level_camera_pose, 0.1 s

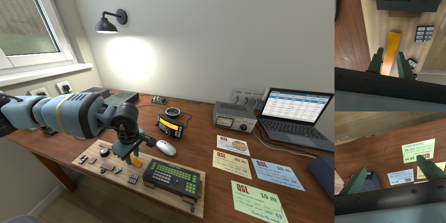R 381 245 55, 0 100 0, -95 0 31, 110. L -141 400 283, -8 99 6, -50 1 -86, 31. Base. Camera 438, 0 53 85, 100 0 0
R595561264500600500405500531110 L465600321492599506450501414031 B500500500

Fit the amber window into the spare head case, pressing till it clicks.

L464602321492599506450501413031
